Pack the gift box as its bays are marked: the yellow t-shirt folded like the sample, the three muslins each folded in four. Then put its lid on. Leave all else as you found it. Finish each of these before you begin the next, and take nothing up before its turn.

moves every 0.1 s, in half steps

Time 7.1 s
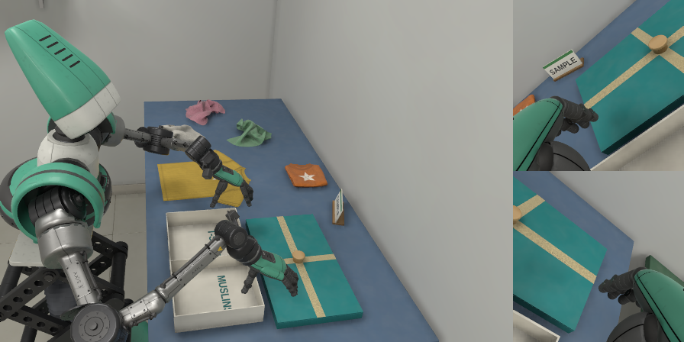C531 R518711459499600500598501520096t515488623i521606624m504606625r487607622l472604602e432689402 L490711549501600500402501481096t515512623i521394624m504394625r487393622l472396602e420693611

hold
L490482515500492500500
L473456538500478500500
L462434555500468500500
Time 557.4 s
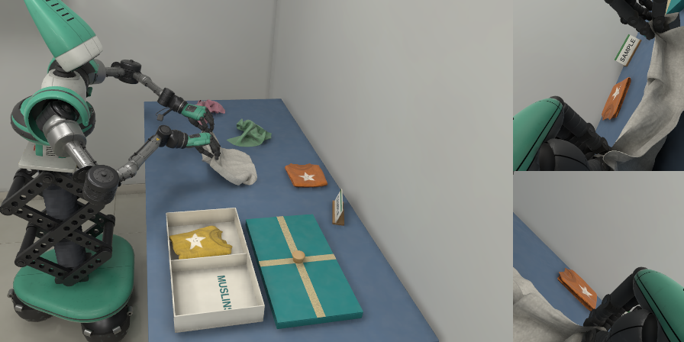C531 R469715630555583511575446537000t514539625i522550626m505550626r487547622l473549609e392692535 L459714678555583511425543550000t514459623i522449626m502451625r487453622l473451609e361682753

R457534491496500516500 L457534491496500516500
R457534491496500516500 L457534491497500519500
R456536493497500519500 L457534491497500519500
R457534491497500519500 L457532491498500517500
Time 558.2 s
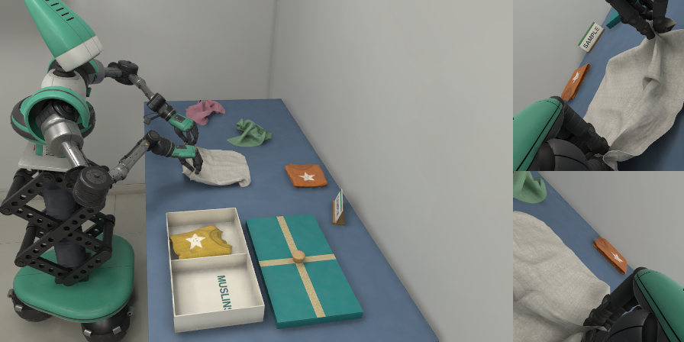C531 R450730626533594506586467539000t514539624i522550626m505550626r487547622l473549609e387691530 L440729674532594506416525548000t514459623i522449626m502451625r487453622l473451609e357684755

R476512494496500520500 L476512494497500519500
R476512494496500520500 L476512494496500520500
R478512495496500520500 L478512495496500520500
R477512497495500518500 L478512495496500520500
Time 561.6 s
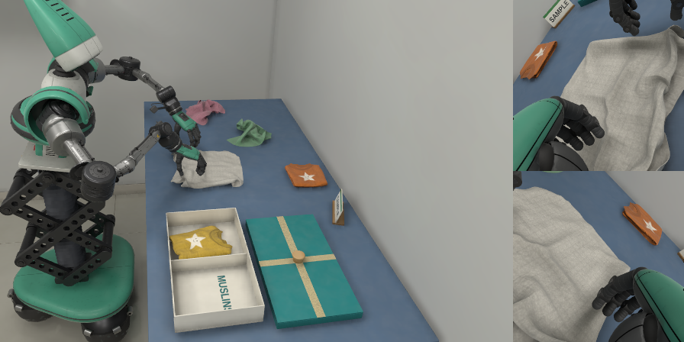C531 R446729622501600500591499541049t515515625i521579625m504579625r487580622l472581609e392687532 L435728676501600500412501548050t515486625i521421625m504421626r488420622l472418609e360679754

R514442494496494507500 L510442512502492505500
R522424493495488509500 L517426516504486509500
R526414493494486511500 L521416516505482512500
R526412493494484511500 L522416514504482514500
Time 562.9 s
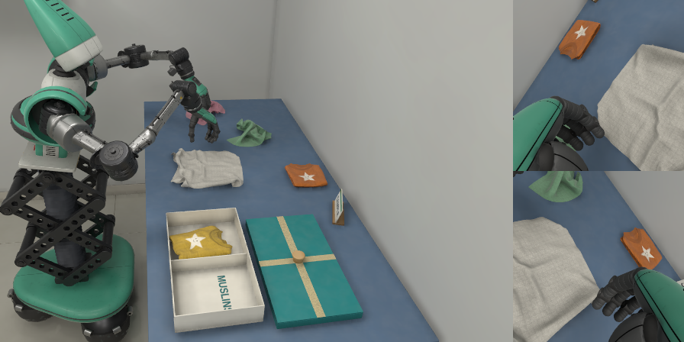C531 R457692619486598490579517559049t515515625i521579625m504579625r487580622l472581609e405675543 L443692683483598504404483523050t515486625i521421625m504421626r488420622l472418609e372662747

L507532504501490494500
L515566506501478489500
L517586507499474488500
L519584508499474486500e493530505
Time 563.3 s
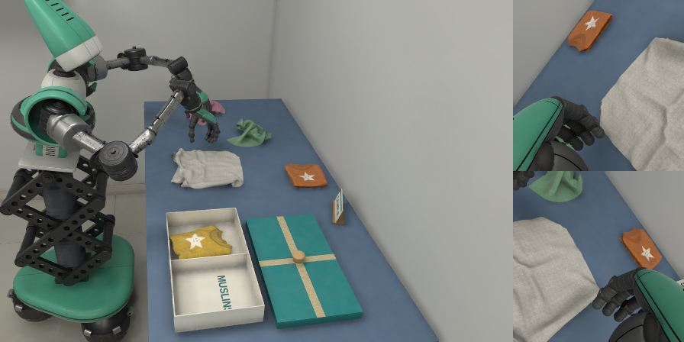C531 R457692619486598490579517559049t515515625i521579625m504579625r487580622l472581609e405675543 L445700683487599503402487514050t515486625i521421625m504421626r488420622l472418609e371666748

L519584508500474487500e494528503
L518584505500474487500e499532497
L516584504500474487500e503536495
Re499494497 L515582506500474487500e504538493
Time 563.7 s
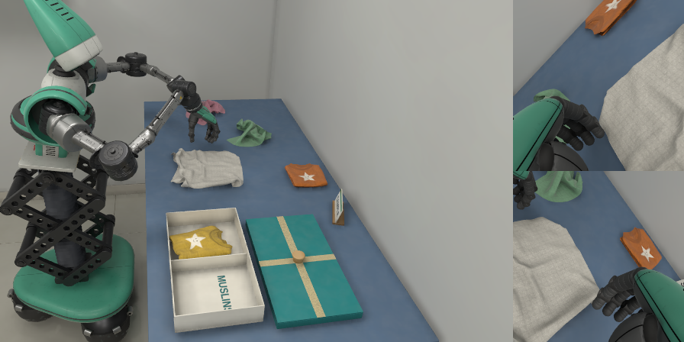C531 R457692619486598490579517559049t515515625i521579625m504579625r487580622l472581609e405675543 L450720685497600501400497494050t515486625i521421625m504421626r488420622l472418609e370673748

L512564504500484491500e502530492
L506544501e501520494
L503534499e502514496
L503534499e502514496
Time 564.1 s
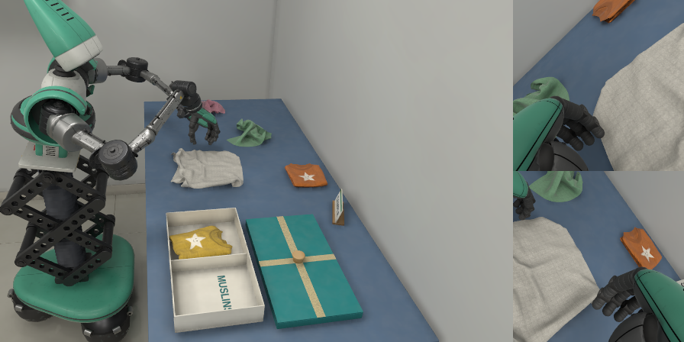C531 R456692619486598490579517559049t515515625i521579625m504579625r487580622l472581609e405674543 L452731685501600501401501487050t515486625i521421625m504421626r488420622l472418609e371677746

L503534499e500514496
L503532499e500512496
L503534499
L503532499
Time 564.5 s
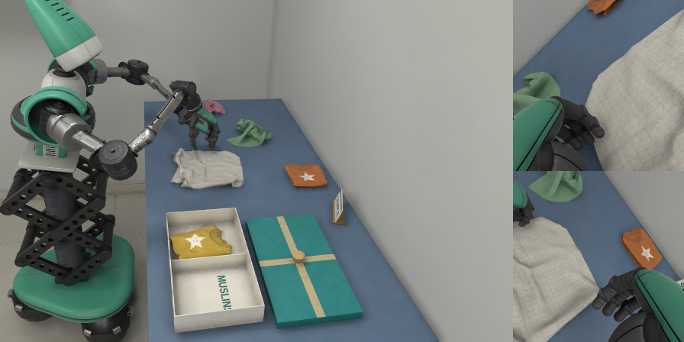C531 R457692619486598490579517559049t515515625i521579625m504579625r487580622l472581609e405674543 L453737685501600501401501487050t515486625i521421625m504421626r488420622l472418609e371680745

L501520498
L500506500
hold
hold
L500500500
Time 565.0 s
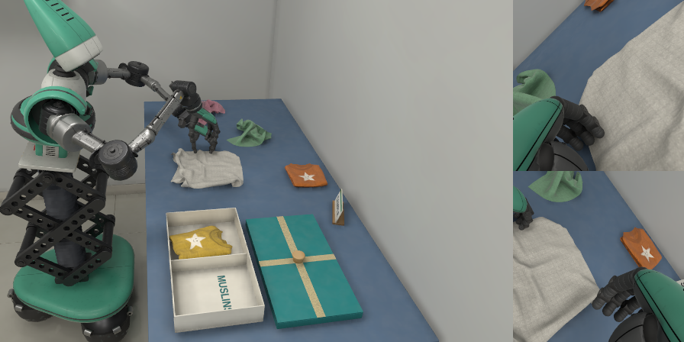C531 R457692619486598490579517559049t515515625i521579625m504579625r487580622l472581609e405674543 L453740685501600501401501487050t515486625i521421625m504421626r488420622l472418609e371681745

L500504500
L500506500
L500508500
L498508499
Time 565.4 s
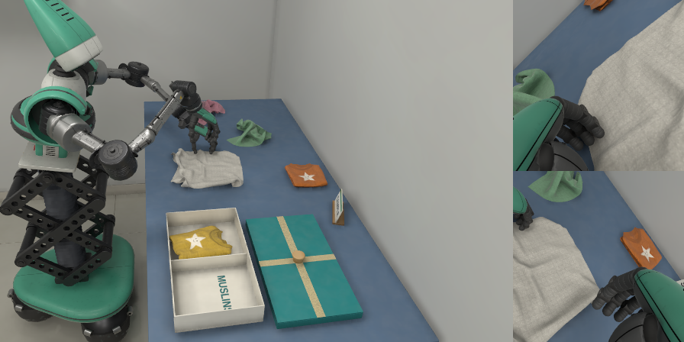C531 R457692619486598490579517559049t515515625i521579625m504579625r487580622l472581609e405674543 L453741685501600501401501487050t515486625i521421625m504421625r488420622l472418609e371682745

L498510499
R500500500 Lm501500500
hold
L499508502
hold
hold
Lt501499500
hold
hold
Lm499499500
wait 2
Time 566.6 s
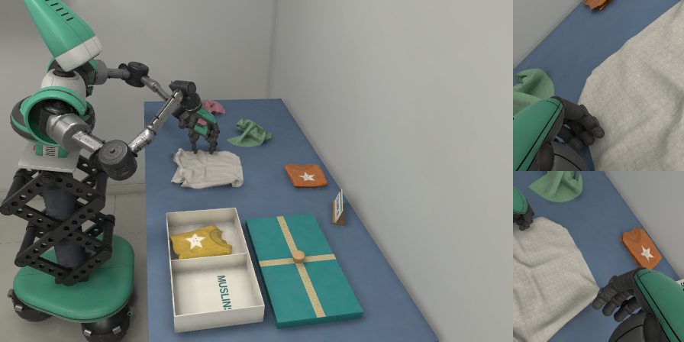C531 R456692619486599490579517559049t515515625i521579625m504579625r487580622l472581609e405674543 L453741685501600501401501487050t515486624i521421625m504421625r488420622l472418609e371682745

L499508502499498502500
hold
L500508500499500502500t501499500
L497508501
Li501500500
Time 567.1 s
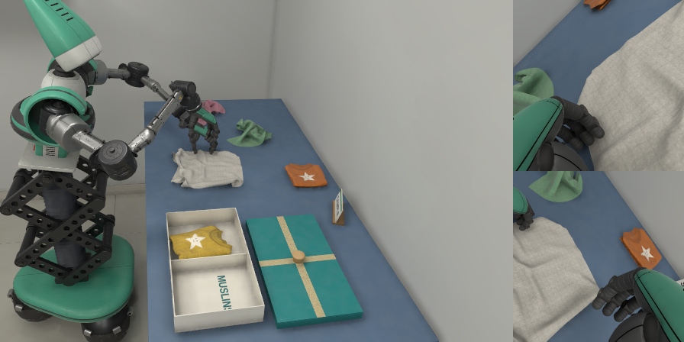C531 R456692619486599490579517559049t515515625i521579625m504579625r487580622l472581609e405674543 L453741685500600500401500487050t515486624i521421625m504421625r488420622l472418609e371682745

Lt501499500
Lm501500501
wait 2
Lt500495500i500505500m500505500r500505500l500506500
hold
L498510499r500505500l500505500
Lt500496500i500505500m500505500r500505500l500505500
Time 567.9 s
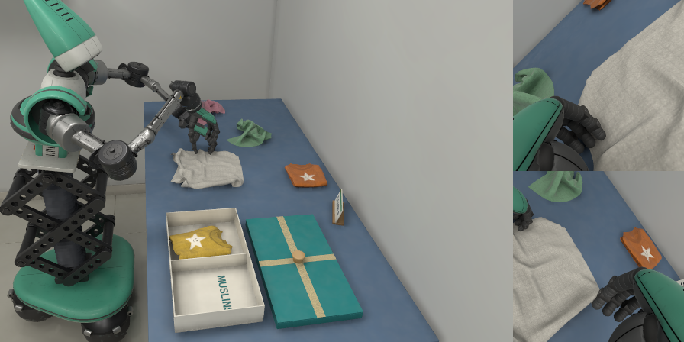C531 R456692619486599490579517559049t515515625i521579625m504579625r487580622l472581609e405674543 L453741685500600500401500487043t515483624i521425625m504425625r488425622l472424609e371682745

Lt500496500r500505500l500505500
L497508501t500496500i500504500m500504500r500505500l500505500
Lt500495500i500504500m500504500r500505500l500505500
Lt500495500i500504500m500504500r500505500l500505500
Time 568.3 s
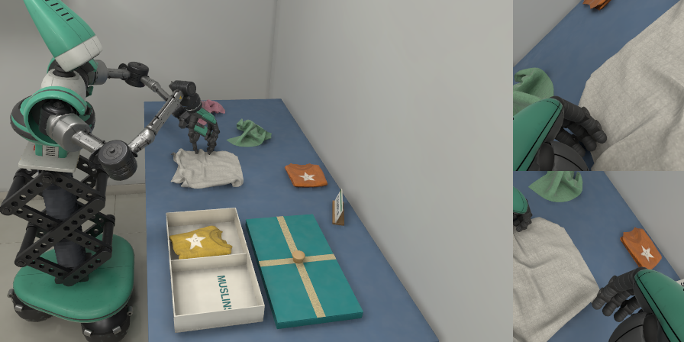C531 R456692619486599490579517559049t515515625i521579625m504579625r487580622l472581609e405674543 L453741685500600500401500487036t515480624i521428625m504429625r488430622l472429609e371682745

Lt500495500i500504500m500504500r500505500l501505500
Lt500495500i500504500m500504500r500506500l501505500
Lt501494500i500504500m500504500r500505500l500505500
L499510502t501494500i500504500m500504500r500506500l500505500
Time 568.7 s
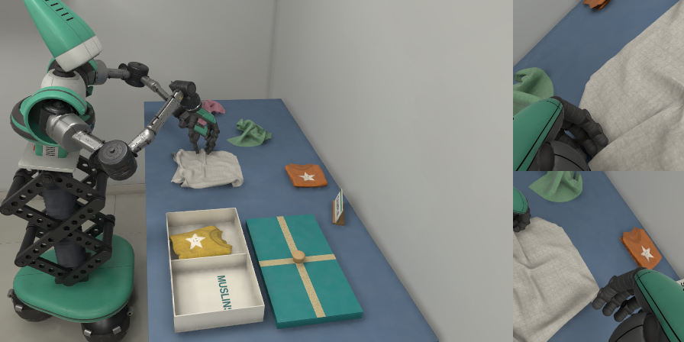C531 R456692619486599490579517559049t515515625i521579625m504579625r487580622l472581609e405674543 L453741685500600500401500487027t514476625i521433625m504435625r488438622l473436609e371682745

Lt501494499i500504500m500504500r500506500l500505500
Lt500493499i500504500m500504500r500506500l500505500
L500508500i500504500m500504500r500506500l500505500
Lt500496500i500504500m500504500r500506500l500505500
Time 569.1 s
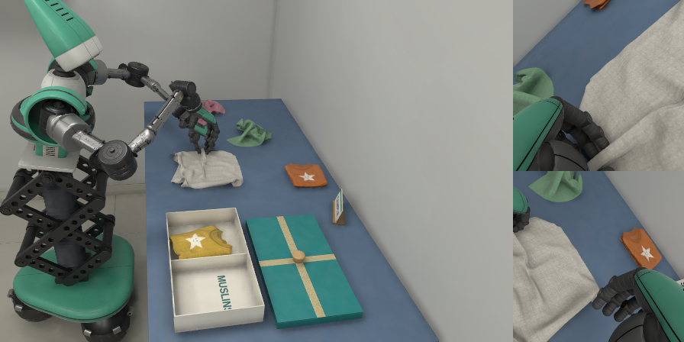C531 R456692619486599490579517559049t515515625i521579625m504579625r487580622l472581609e405674543 L453741685500600500401500487015t515469624i521438625m504440625r488445622l472442609e371682745

L497508501t500497500i500504500m500504500r500506500l500505500
Lt500497500i500504500m500504500r500506500l500505500
L497510501t500496500i500504500m500504500l500505500
Lt500496500i500504500m500504500
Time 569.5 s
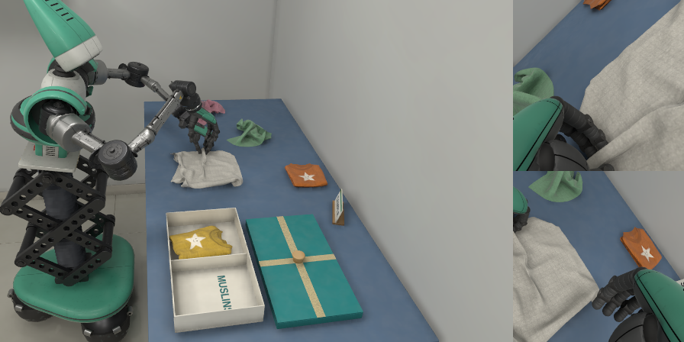C531 R456692619486599490579517559049t515515625i521579625m504579625r487580622l472581609e405674543 L453741685500600500401500487008t515467624i521443625m504445625r488452622l472449609e371682745

Lt500495500i500504500m500504500
L499508502t500494500i500504500m500504500
Lt500494500i500504500m500504500
Lt500493500i500504500m500504500
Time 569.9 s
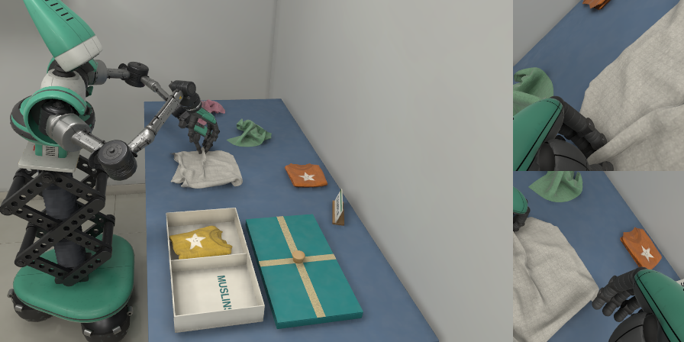C531 R456692619486599490579517559049t515515625i521579625m504579625r487580622l472581609e405674543 L453741685500600500401500487000t514464625i521448625m504450625r488453622l472451609e371682745

Lt501493499i500504499m500504500
Lt501492499i500505499
Li499503500m500500499
Lt502479492i498509496m500504497
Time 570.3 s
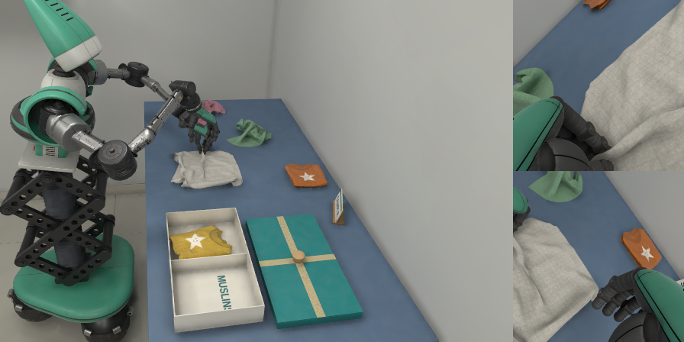C531 R456692619486599490579517559049t515515625i521579625m504579625r487580622l472581609e405674543 L453741685500600500401500487000t515463626i522449626m504451626r488453622l472451609e371682745

Lt504464483i497518492m501509495
L499508502t506454474i497524488m501512494
hold
Lt506456474
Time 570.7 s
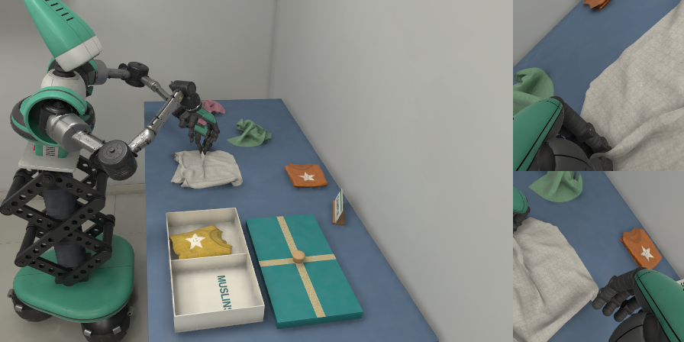C531 R456692619486598490579517559049t515515625i521579625m504579625r487580622l472581609e405674543 L453741685500600500401500487000t515460625i522449626m505451626r488453622l472451609e371682745

Lm500513493
hold
L499510502
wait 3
L498508499
hold
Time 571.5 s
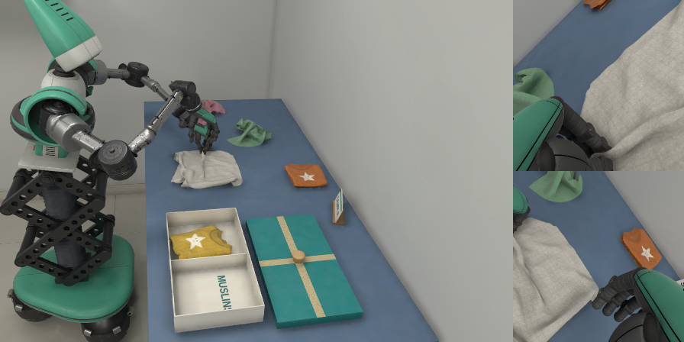C531 R456692619486599490579517559049t515515625i521579625m504579625r487580622l472581609e405674543 L453741685500600500401500487000t515460625i522449626m506451626r488453622l472451609e371682745

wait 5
L497510501
hold
hold
L496504507
L492496514
L492490519500500500500
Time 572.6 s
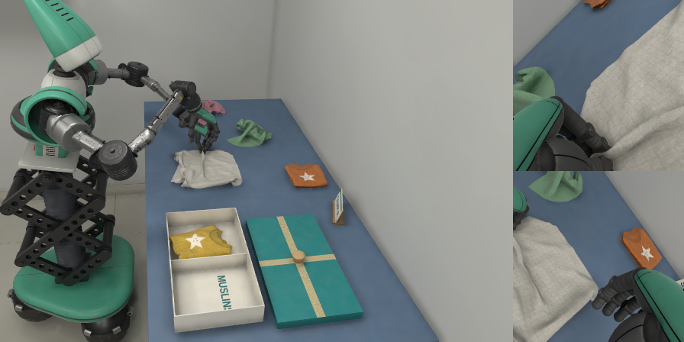C531 R456692619486598490579517559049t515515625i521579625m504579625r487580622l472581609e405674543 L453741686500600500401500487000t515460625i522449626m506451626r488453622l472451609e370682745

L491486520
L490490527500498500500
L487496534
L486500540500496500500
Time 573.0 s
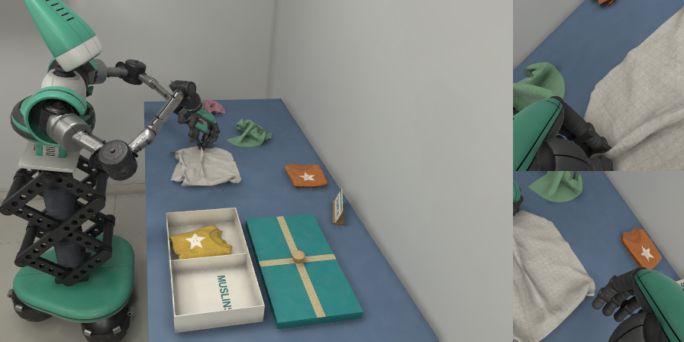C531 R456692619486599490579517559049t515515625i521579625m504579625r487580622l472581609e405674543 L451739691500600500401500486000t515460625i522448626m506451626r488453622l472451609e367681749

L486500540500496500500
L486498540
L486498540500498500500
L484500539500496500500
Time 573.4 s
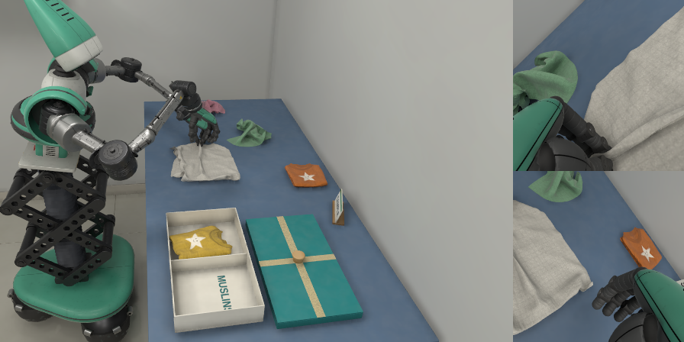C531 R457692619486598490579517559049t515515625i521579625m504579625r487580622l472581609e405674543 L448739699500600500401500484000t515460625i522448626m506451626r488453622l472451609e361680753

L485500537
L486500540499496502500e475488516
L486500540499496502500e475486516
L486500540
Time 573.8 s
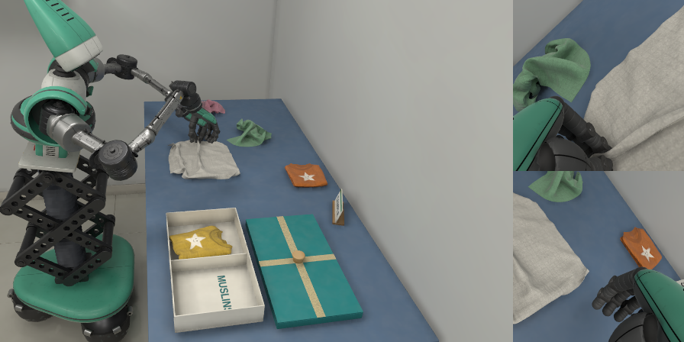C531 R457692619486598490579517559049t515515625i521579625m504579625r487580622l472581609e405674543 L445739707500600500402500481000t515460625i522448626m506451626r488453622l472451609e355678757

L486500535502498501500
L490500524
L495500509500498500500
hold
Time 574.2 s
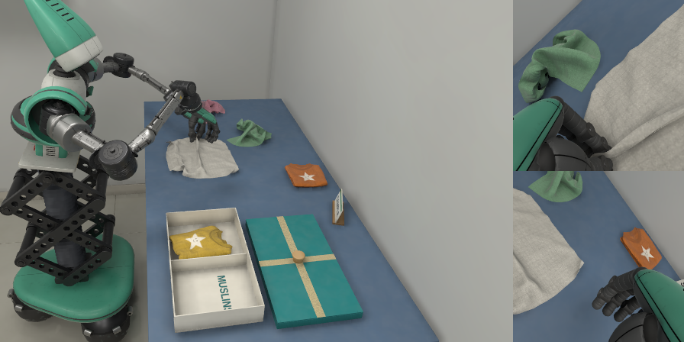C531 R456692619486598490579517559049t515515625i521579625m504579625r487580622l472581609e405674543 L443739712499600500402499480000t515460625i522448626m506451626r488453622l472451609e352677759

hold
hold
R500526513502508496500
R501554528501518494500
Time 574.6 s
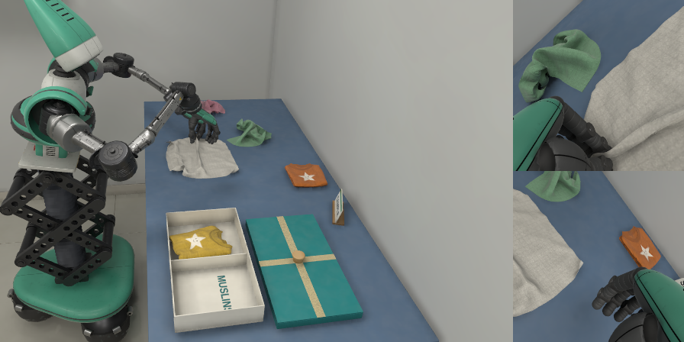C531 R457695621487599491581516557049t515515625i521579625m504579625r487580622l472581609e405675543 L443739712499600500402499479000t515460625i522448626m506451626r488453622l472451609e352677759

R501572537502522492500
R500570538505524491500
R498570538505524491500
R498568538505522491500
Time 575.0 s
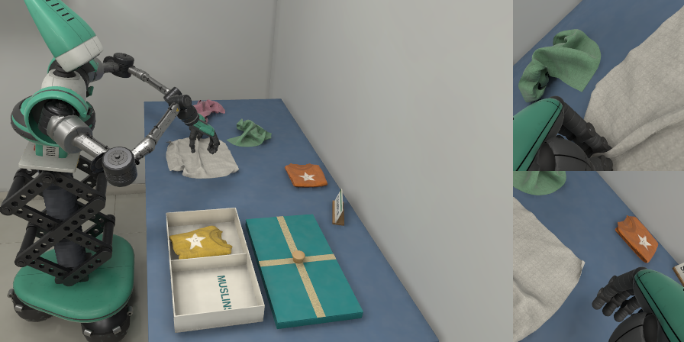C531 R457710628491600495590510542049t515515625i521579625m504579625r487580622l472581609e405681545 L443739712499600500402499479000t515460625i522448626m506451626r488453622l472451609e352677759

R499568536505522491500
R499568536505522491500
R499570536502524492500
R499568536502522492500e505528530
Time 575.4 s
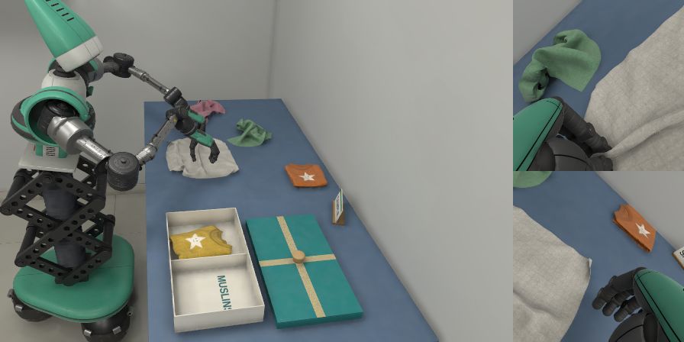C531 R457724636497600498596504528049t515515625i521579625m504579625r487580622l472581609e405688549 L443739712499600500402499479000t515460625i522448626m506451626r488453622l472451609e352677759

R500554525503514495500
R501540514
R501534507
R501534507
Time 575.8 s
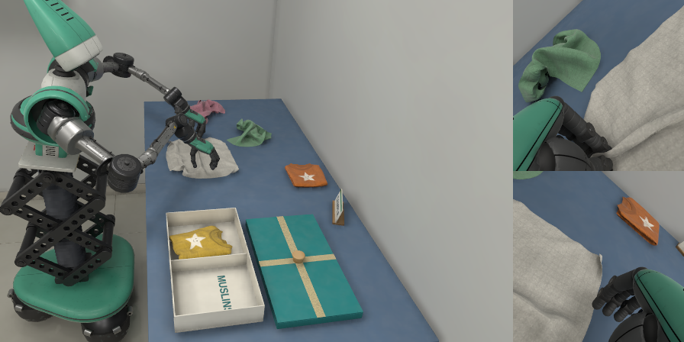C531 R457731639498600500597502524049t515515625i521579625m504579625r487580622l472581609e405692553 L443739712499600500402499480000t515460625i522448626m506451626r488453622l472451609e352677759

R501534507
R501534507
R501532507
R501530507
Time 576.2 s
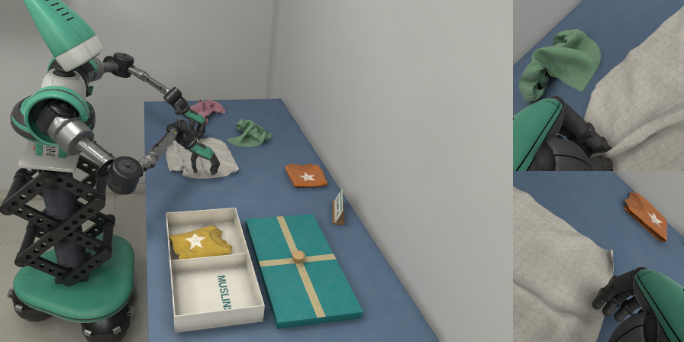C531 R458739641498600500597502524049t515515625i521579625m504579625r487580622l472581609e405695554 L443739712499600500402499479000t515460625i522448626m506451626r488453622l472451609e352677759

R500520504
hold
hold
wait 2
R500502500
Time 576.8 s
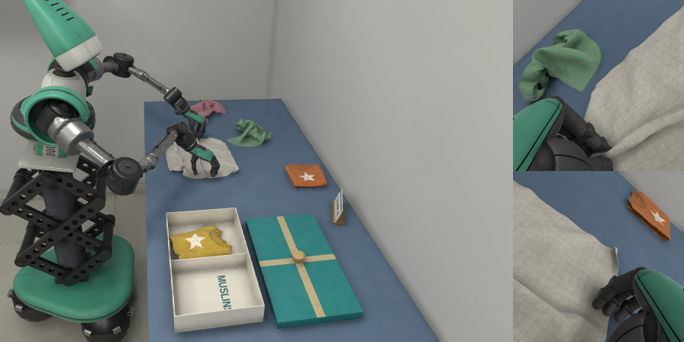C531 R458741641498600500597502524049t515515625i521579625m504579625r487580622l472581609e404696555 L443739712499600500402499479000t515460625i522448626m506451626r488453622l472451609e352677759

R500506500
R498508499
R498508499
R498508499
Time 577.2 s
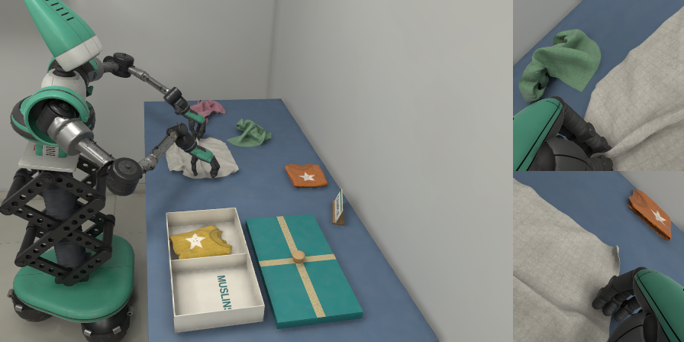C531 R458742641499600500597501524049t515515625i521579625m504579625r487580622l472581609e404696554 L443739712499600500402499479000t515460625i522448626m506451626r488453622l472451609e352677759

R500510500
hold
R498508499m500500501
Ri500501500
hold
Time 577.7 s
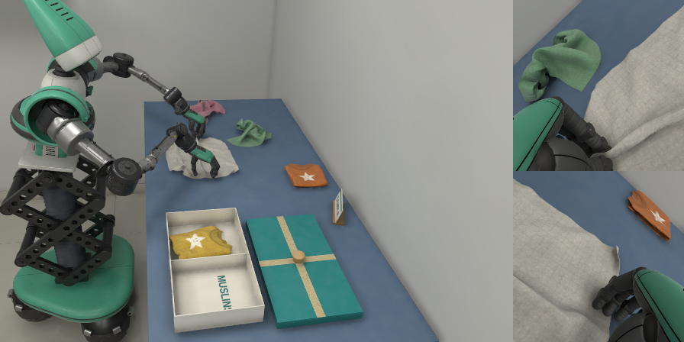C531 R458742641499600500597501524050t515514625i521579625m504579625r487580622l472581609e404696555 L443739712499600500402499479000t515460625i522448626m506451626r488453622l472451609e352677759

hold
hold
R498508499499500502500
hold
Rm500501501
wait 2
Rt500505500i500495500m500496501r500495500l500495500
R498510499
Rt500505500i500495500m500495500r500495500l500495500
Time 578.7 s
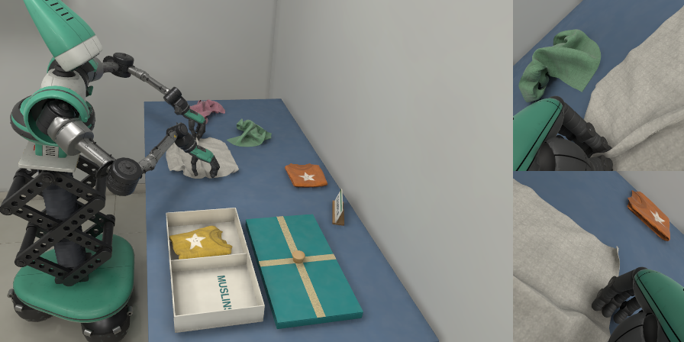C531 R458742641499600500597501524047t515516625i521577625m504578625r487577622l472579609e404696555 L443739712500600500402500479000t515460625i522448626m506451626r488453622l472451609e352677759

R498508499t500505500i500495500m500495500r500495500l500495500
Ri500495500m500495500r500495500l500495500
Rt500505500i500495500m500496500r500495500l500495500
R498510499500500500500t500505500i500495500m500496500r500495500l500495500
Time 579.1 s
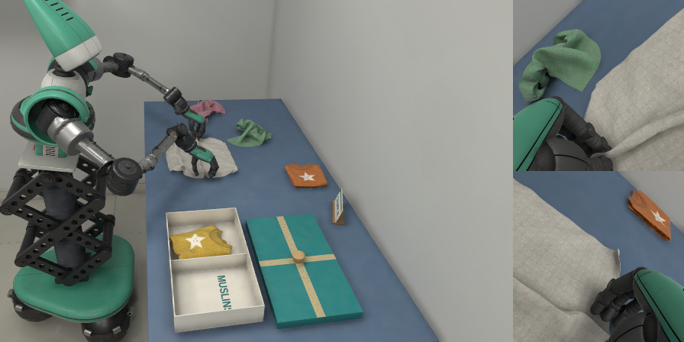C531 R458742641499600500597501524036t515520625i521571625m504571625r487570622l472572609e404696555 L443739712499600500402499479000t515460625i522448626m506451626r488453622l472451609e352677759

Rt500505500i500495500m500496500r500495500l500495500
R498508499t500506499i500495500m500496500r500495500l500495500
Rt501506499i500495500m500496500r500495500l501495500
Rt501506500i500495500m500496500r500495500l501495500
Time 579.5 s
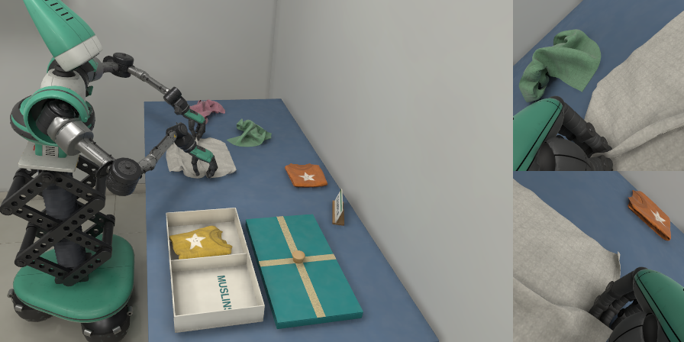C531 R457742641499600500597501524025t515525624i521565625m504566625r487564622l472566609e404696555 L443739712500600500402500479000t515460625i522448626m506451626r488453622l472451609e352677759

Ri500496500m500496500r500495500l500495500
Rt500504500i500496500m500496500r500495500l500495500
R499510497t500505500i500495500m500496500r500494500l500495500
Rt500505500i500495500m500496500r500494500l500495500
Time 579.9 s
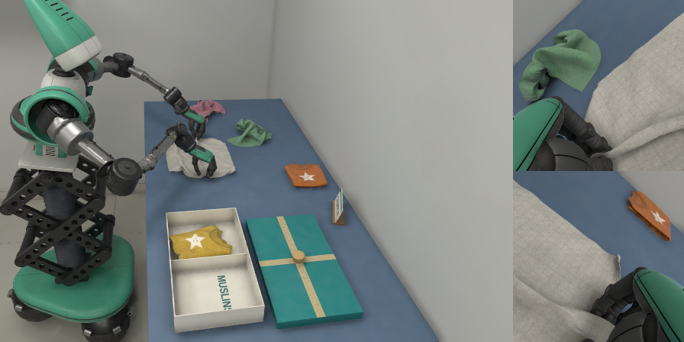C531 R457742641499600500597501524016t515529624i521559625m504561625r487558622l472559609e404696555 L443739712500600500402500479000t515460625i522448626m506451626r488453622l472451609e352677759

Rt500505500i500495500m500496500r500494500l500495500
Rt500505500i500495500m500496500r500494500l500495500
R498508499t500505500i500495500m500496500r500494500l500495500
Rt500505500i500495500m500496500r500495500l500495500
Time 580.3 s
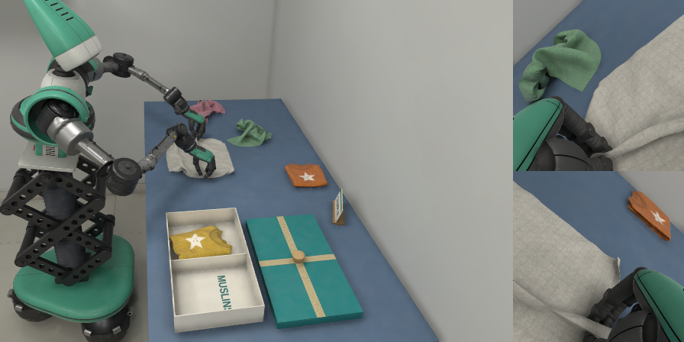C531 R457742641499600500597501524007t515534624i521554625m504557625r487551622l472554609e404696555 L443739712500600500402500479000t515460625i522448626m506451626r488453622l472451609e352677759

Rt500506500i500495499m500496500l500496500
Rt500506500i500495499m500496501
R501510498t500502499m500495500
R501510498i500496499m500495500
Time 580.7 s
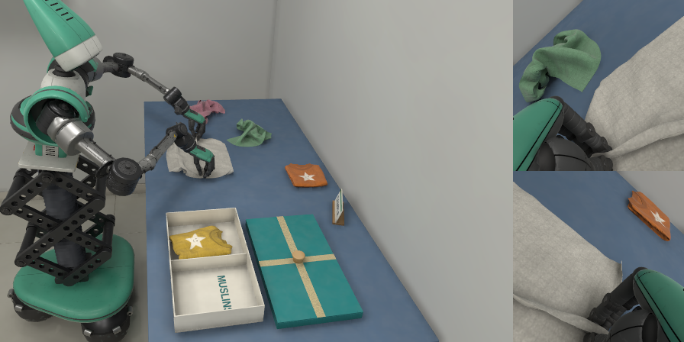C531 R457742641499600500597501524001t514536626i521551626m504553626r487547622l472549609e404696555 L443739712500600500402500479000t515460625i522448626m506451626r488453622l472451609e352677759

Rt501506498i500498499m500498499
R499508497t502521494i499492497m500497498
Rt504536485i498484493m501493496
Rt507546475i497478488m501489493
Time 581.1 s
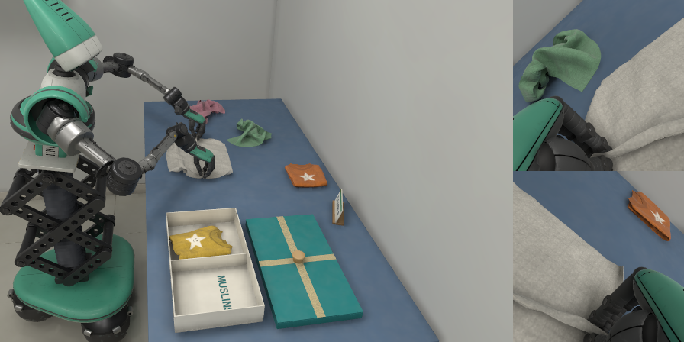C531 R457742641499600500597501524000t514536625i521549625m504551625r487547622l472549609e404696555 L443739712500600500402500479000t515460625i522448626m506451626r488453622l472451609e352677759

hold
hold
hold
R500510500
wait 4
R499508497
hold
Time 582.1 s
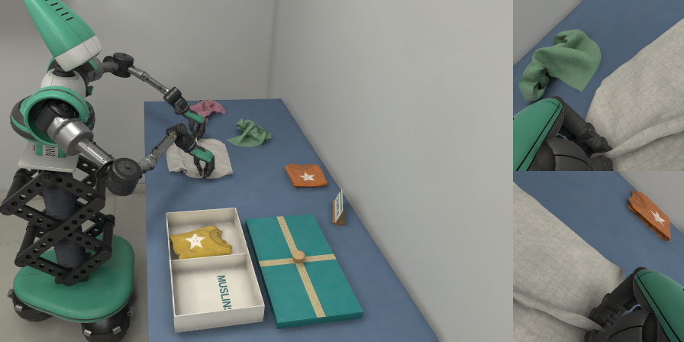C531 R457742641499600500597501524000t514538625i521551626m504552625r487547622l472549609e404696555 L443739712500600500402500479000t515460625i522448626m506451626r488453622l472451609e352677759

hold
hold
R500510500
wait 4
R496494495499502502500 L497488496499500502500
R490480493498502504500 L492476494
R489468492 L490466493500500504500
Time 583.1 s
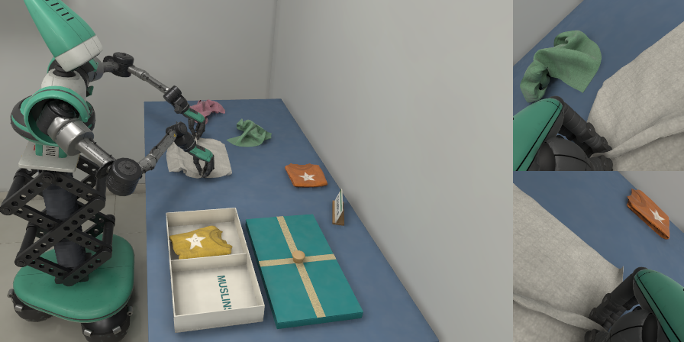C531 R457741641498600499597502523000t514539625i521551626m504552625r487547622l472549609e404696554 L442737712499600500402499479000t515460625i522448626m506451626r488453622l472451609e351676759

R488462493500500504500 L489466492500500504500
R488462493 L487466491500500504500
R489462492498502504500 L487470491500500504500
R488464493498502504500 L489470492
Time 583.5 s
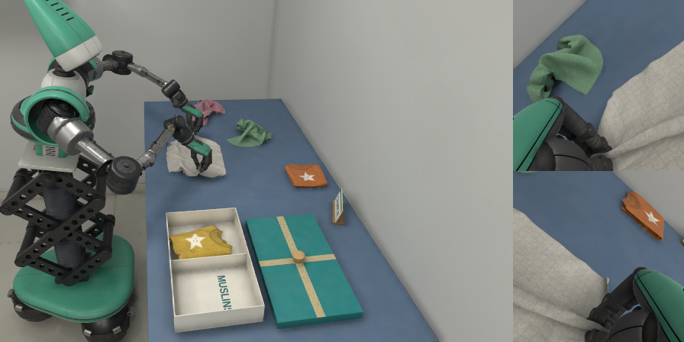C531 R454733639496600499597504523000t514539625i521551626m504552625r487547622l472549609e405694553 L440730710496600500402496479000t515460625i522448626m506451626r488453622l472451609e351674759

R488462493500502504500 L490468493498500504500
R488462493500500504500 L489468492498500504500
R487464491498500504500 L487468491499500506500
R484460487498500508500 L484464487498500508500
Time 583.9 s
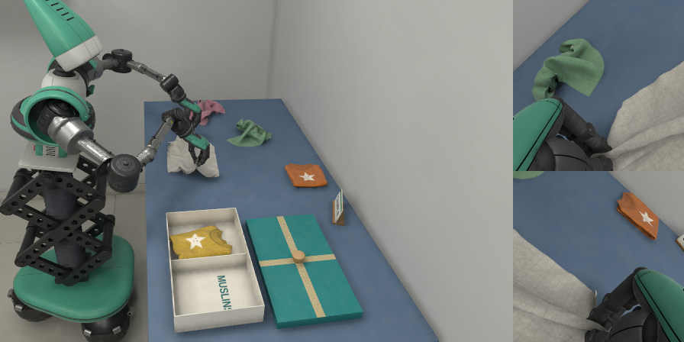C531 R452726638493600498597507522000t514539625i521551626m504552625r487547622l472549609e405691552 L437724708493600499402493479000t515460625i522448626m506451626r488453622l472451609e351672760

R480456482498500512500 L480458482499500511500
R476454481497500514500 L475454480498500512500
R474456481498500512500e506476492 L475454480497500514500
R474454481498500512500 L475454480497500514500e510478498
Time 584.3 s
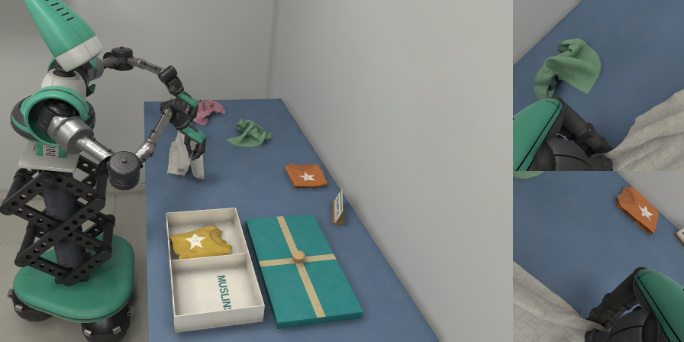C531 R447717634485599497596515522000t515539624i521551626m504552625r487547622l472549609e406687550 L432715705485599497403485479000t515459625i522448626m506451626r488453622l472451609e353670759

R475456480497500514500 L475454480497502514500
R475454480497500514500 L475454480498500512500
R475456480497500514500 L475456480497500514500
R475454480495500513500 L475456480497500514500
